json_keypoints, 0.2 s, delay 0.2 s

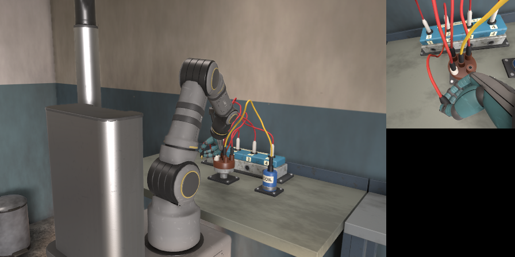R 469 232 132, -24 77 -59, 74 -24 -63, 8, tips 13 28 104, 17 48 105, 4 49 105. Base. Camera -478 -504 463, 75 63 -19, 64 -77 1
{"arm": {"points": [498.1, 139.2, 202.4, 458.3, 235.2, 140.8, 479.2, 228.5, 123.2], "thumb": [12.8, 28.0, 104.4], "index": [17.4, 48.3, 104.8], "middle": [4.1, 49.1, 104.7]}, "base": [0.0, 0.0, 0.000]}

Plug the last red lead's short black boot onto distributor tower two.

{"arm": {"points": [518.8, 91.8, 210.3, 483.6, 198.8, 167.5, 500.9, 198.5, 157.4], "thumb": [13.4, 44.8, 98.4], "index": [16.9, 37.2, 100.2], "middle": [3.5, 44.1, 102.9]}, "base": [0.0, -0.1, 0.000]}
